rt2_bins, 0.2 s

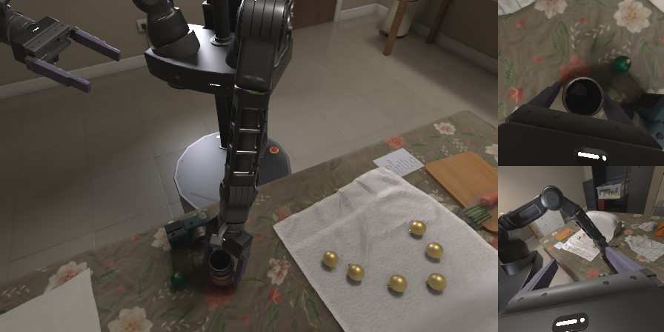R 476 -45 485, -14 90 -41, 99 13 -4, 110. L 619 257 33, 33 -9 -94, -27 -96 0, 92. Camera 897 462 798, -62 -26 -74, -36 93 -3

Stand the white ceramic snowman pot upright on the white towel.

0 128 128 128 128 128 128 0 128 128 128 128 128 128 53
